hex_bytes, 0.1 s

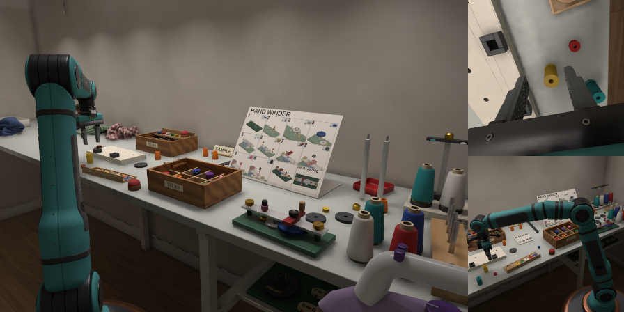R -649 308 1395, 0 100 0, -61 0 -79, 48. Base. Camera 1220, 0 26 96, 100 1 0

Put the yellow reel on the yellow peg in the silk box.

7C17FE84E800800800908800800800
